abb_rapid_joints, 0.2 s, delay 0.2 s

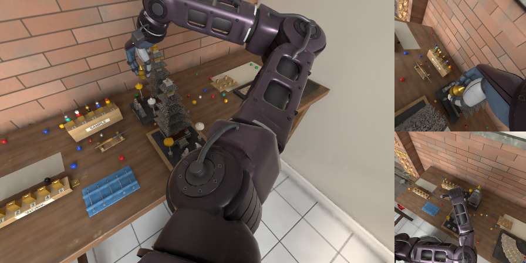R joints 66 113 -50 114 92 -68 24, 334 -475 1064, 0 0 -100, 96 -29 0, 18, tips 13 22 104, 20 53 106, 5 52 105, -9 36 47, -18 35 43. Torso joints 610. Base. Head -75 49. Camera 70 -79 1328, 17 -63 -75, -97 -26 0
MoveAbsJ [66.2,113.4,-49.8,114.1,91.7,-68.4,23.8], vmax, fine, tool0;
g_MoveTo 17.7;
Set_thumb [13.2,22.3,104.2];
Set_index [19.5,53.4,105.5];
Set_middle [5.3,51.7,105.3];
Set_ring [-8.6,35.9,46.7];
Set_little [-18.2,34.8,42.9];
Set_torso [609.9];
Set_base [0.0,0.0,0.0];
Set_head [-75.1,48.8];

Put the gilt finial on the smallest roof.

MoveAbsJ [70.0,124.8,-51.8,112.6,111.8,-68.1,-4.1], vmax, fine, tool0;
g_MoveTo 2.9;
Set_thumb [14.6,35.2,100.5];
Set_index [18.3,45.2,102.9];
Set_middle [4.9,46.2,103.2];
Set_ring [-8.9,35.3,47.2];
Set_little [-17.8,34.8,42.9];
